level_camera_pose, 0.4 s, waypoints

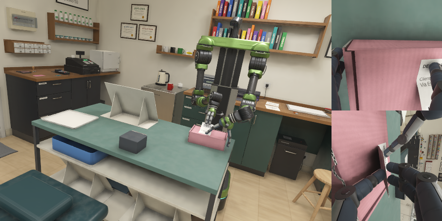R 348 462 1326, -32 41 -86, -14 -91 -38, 0, tips 0 -10 146, 12 8 146, -12 8 146. L 398 515 1214, -29 96 -1, -89 -27 37, 126, tips 0 77 145, 12 -74 147, -12 -74 147. Base. Camera 1439, 4 29 96, 99 -12 0
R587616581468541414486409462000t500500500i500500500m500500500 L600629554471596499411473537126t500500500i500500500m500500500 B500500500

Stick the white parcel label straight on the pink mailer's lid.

R587614581468539414487408463020t500489499i500509500m500509500 L600630554474597499410476537119t500486505
